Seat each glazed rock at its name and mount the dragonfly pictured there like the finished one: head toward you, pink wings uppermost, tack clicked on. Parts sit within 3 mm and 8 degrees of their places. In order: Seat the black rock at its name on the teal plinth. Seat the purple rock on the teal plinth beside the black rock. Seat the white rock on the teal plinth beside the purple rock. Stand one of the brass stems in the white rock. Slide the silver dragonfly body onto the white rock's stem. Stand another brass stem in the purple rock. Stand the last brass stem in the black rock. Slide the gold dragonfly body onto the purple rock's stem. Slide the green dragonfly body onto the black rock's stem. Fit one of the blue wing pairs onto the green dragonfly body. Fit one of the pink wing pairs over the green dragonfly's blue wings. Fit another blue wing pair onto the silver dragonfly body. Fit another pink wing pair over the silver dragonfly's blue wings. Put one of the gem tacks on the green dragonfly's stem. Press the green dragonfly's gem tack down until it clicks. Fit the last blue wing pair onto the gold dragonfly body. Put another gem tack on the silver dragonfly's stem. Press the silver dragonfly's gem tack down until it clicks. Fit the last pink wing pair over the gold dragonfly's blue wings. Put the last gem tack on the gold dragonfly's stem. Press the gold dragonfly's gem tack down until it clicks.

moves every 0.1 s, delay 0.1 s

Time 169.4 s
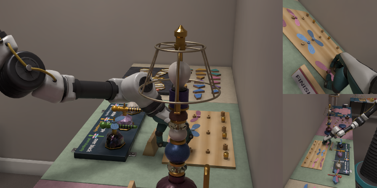C518 R521631518500600500600500509012t517527606i518566608m506543574r490540566l478539560e425564484

hold
Rt500505500i500495500
hold
Ri500495500
Ri501495500
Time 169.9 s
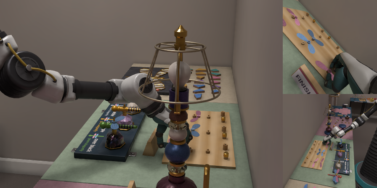C518 R521631518500600500600500509007t517531607i518562608m506543574r490540566l478539560e425564484

Ri501495500
Rt501502500i501495500
Rt500503500i500495500
Rt500502500i500499500
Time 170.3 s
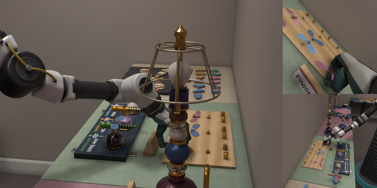C518 R521631518500600500600500509002t517533607i519557608m506543574r490540566l478539560e425564484

Rt500501498i500498498m500500499
Rt501503497i501496496m500500497r500500497l501500497
Ri501495497
Rt500504499m500500497r500500497
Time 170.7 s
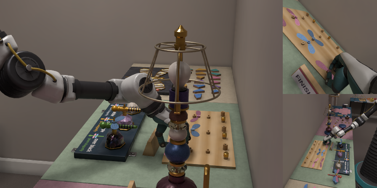C518 R521630518500600500600500509001t518534606i519557608m506543572r490540564l479539558e425564484

Rm500500497r500500497l501500498
Ri501494498m500500497l501500498
Rm500500497r500500497l500500498
Rm500500497r500500497l500500498
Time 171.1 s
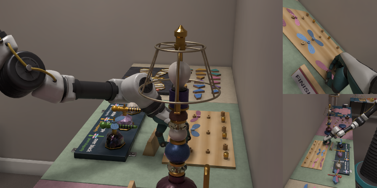C518 R521630518500600500600500509001t518534606i519557608m506543569r490540561l479539555e425564484

R499496500
R498492500i501495497m500500497r500501497l500501498
R498488500
R499486500
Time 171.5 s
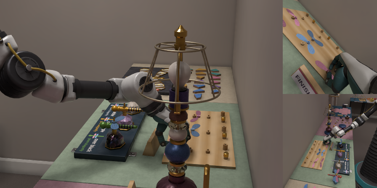C518 R521629518500600500600500509001t517534607i519556609m507544566r490540558l479540553e425564483

R499483500m500501498r500501499l500501499
R498480501
R495473501
R491466501500500499500r499502499l500501499
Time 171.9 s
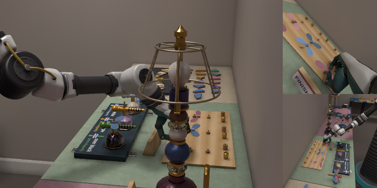C518 R521623518500600500600500509002t517534607i519556608m507544563r490541557l478541552e425564480

R482462502
R470461504500500498500
R459467505500500498500
R451475506501500498500
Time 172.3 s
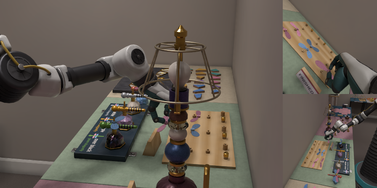C518 R514610519502600500600498509002t517534607i519556608m507545563r490543556l478542551e423562469

R447484507501500498500
R446491507500500498500
R449496507500501498500
R455500506501501498500
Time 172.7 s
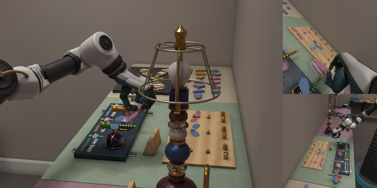C518 R494602521506600500599494509002t517534607i519556608m507545563r489543556l478542551e413564459

R465503505
R476505504
R486505503500500500500
hold
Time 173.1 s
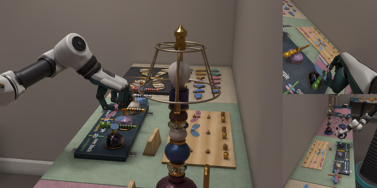C518 R479603523508600501599492508002t517534607i519556608m507545563r489543556l478542551e399570460

hold
hold
hold
hold
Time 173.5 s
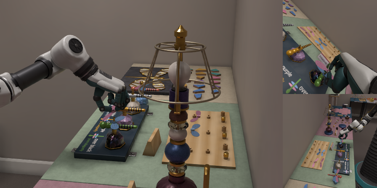C518 R478604524508600501599492508002t517534607i519556608m507545563r489543556l478542551e398570460

R500499502
hold
hold
R499499501
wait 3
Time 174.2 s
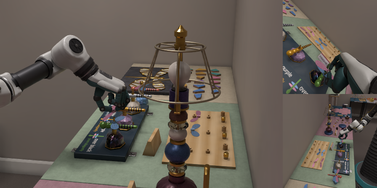C518 R478604524508600501599492508002t517534607i519556608m507545563r489543556l478542551e398570460

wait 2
R500500501500498502500
R500501501500497504500
R500501500501496505500
R500501500501496506500
R500500501501496506500
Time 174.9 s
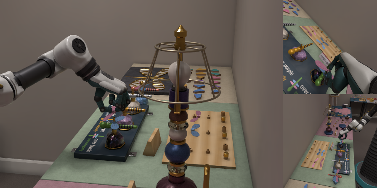C518 R478605524502600503599497512002t517534607i519556608m507545563r489543556l478542551e402568457

R500500501501496506500
R500500501501496506500
R501501501501496506500
R501502501501496505500
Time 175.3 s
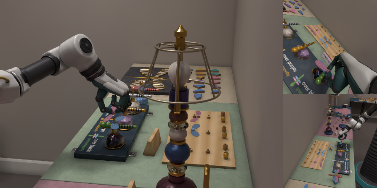C518 R478606524493600504598506517002t517534607i519556608m507545563r489543556l478542551e408564454

R500503501501497504500
R499504501
R499504501
R499504501
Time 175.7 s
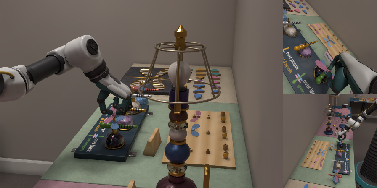C518 R478607524489599505597510521002t517534607i519556608m507545563r489543556l478542551e409563453

R499504501
hold
R500500501
hold
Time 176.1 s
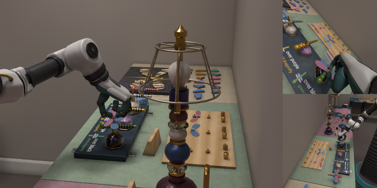C518 R478609524489599505597510521002t517534607i519556608m507545563r489543556l478542551e408564454

Rt500505497m500501500
hold
hold
R499500501499502500500
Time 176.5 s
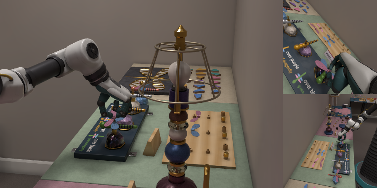C518 R478609524489599505597510521002t517534607i519556608m507545563r489543556l478542551e408564454

R499501501499504500500
R499502501500504500500
R500503501t500504498i500497499
Rt500501499i500499499
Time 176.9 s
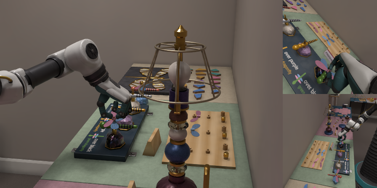C518 R478610524489599505598510517002t517534607i519556608m507545563r489543556l478542551e407565456

Rt500499500i500501500
Rt500496501i500503500
Rt500494501i500505500
Rt500496500i499508500m500499505r500498504l501498503
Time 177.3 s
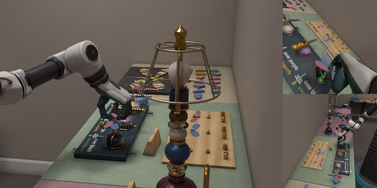C518 R478611524489599505598510517004t517533607i519557608m507545563r489543556l478542551e407566456

Ri499506500m500498507r500499504l500499503
Rm500498507r500498507l501498505
Rm500500506l500499503
Rt501501500m500500504r500500504l500500502
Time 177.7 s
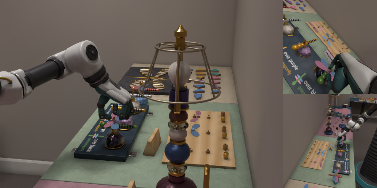C518 R478611524489599505598510517011t517529607i518565608m507543569r490541560l478540554e407566456

Rm500500503r500500502l500500502
Rr500500502
hold
Rr500500502l501500502
R499495500
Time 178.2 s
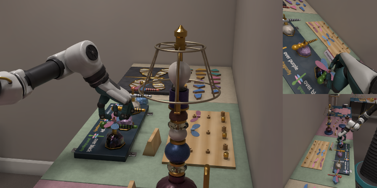C518 R478611524489599505598510517010t518529607i518565608m507543574r490540565l478540558e407566456

R499489501
R499483501l500499501
R499480501
R499483501
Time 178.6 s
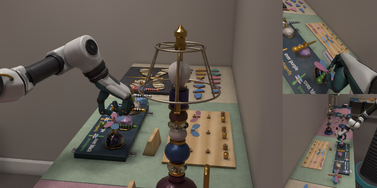C518 R478605524489599505598510517010t518530607i518565608m507543574r490541567l478539560e409563453

hold
hold
hold
B502498505
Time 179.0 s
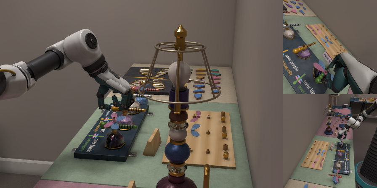C518 R478603524489599505598510517010t518530607i518565608m507543574r490541567l478539560e411562453

B509491518
B519483535
B527476550
B531473558
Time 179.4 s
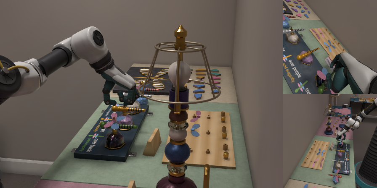C518 R486603538489599504596510526010t518530607i518565608m507543574r490541567l478539560e426562462

B532472559
B527476551
R495496500 B519484536
B509492518
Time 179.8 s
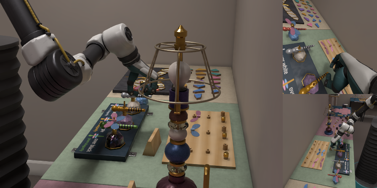C518 R498604562488599502591511539010t518530607i518565608m507543574r490541567l478539560e446562475

hold
hold
hold
hold
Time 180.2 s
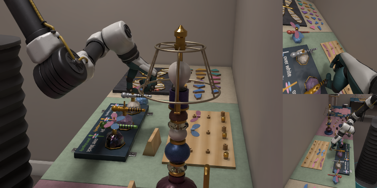C518 R496603564488599502591510541010t518530607i518565608m507543574r490540567l478539560e450562478

hold
hold
hold
hold
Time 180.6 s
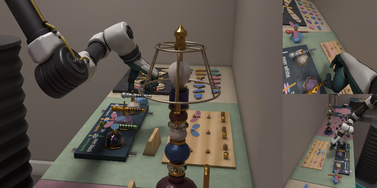C518 R498604565488599502591510541010t518530607i518565608m507543574r490541567l478539560e450562479

R504497497500501499500t500497500i500502500
R512497494500503499500t499492501i499506500
R521502490499505498500t499493501
R527507487499506498500t499496499i499504499
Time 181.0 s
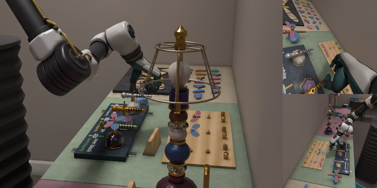C518 R502604562490599502592509537018t517523608i517570608m507543574r490540567l478539560e454558477

R534512483499507497500
R539514480500508496500
R541517478499509496500
R541518479499510496500
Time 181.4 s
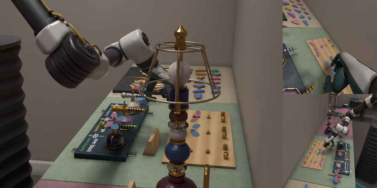C518 R518610554494600502596506527020t517523606i517571607m507543574r490541567l478539560e459553474

R541519480499510496500
R539520481499509497500
R534519483499507497500
R527517486499506497500
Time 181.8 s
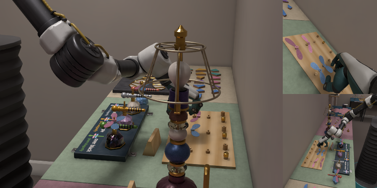C518 R534618546498600501599502515020t517523606i517571607m507543574r490541567l478539560e460555479

R518514491499504497500
R510511495499503498500
R504505498
hold
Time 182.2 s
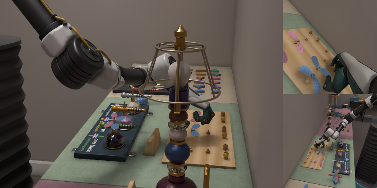C518 R540623543500600500599500510020t517523606i517571607m507543574r490541567l478539560e459557483

R500498500
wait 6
R499504500
R499510500500499500500
R499514501
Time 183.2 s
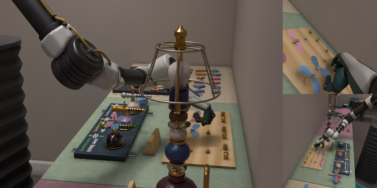C518 R540624542500600500599500510020t517523606i517571607m507543574r490541567l478539560e459558484

R499513501500499500500
R499511501
R499507500
hold
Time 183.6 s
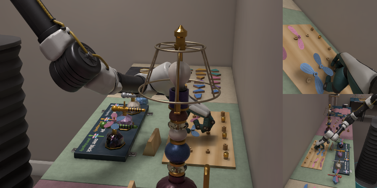C518 R540630543500600500599500511020t517523606i517571607m507543574r490541567l478539560e457561488

R499500500
hold
Rt500505500i500495500
hold
Ri501495500
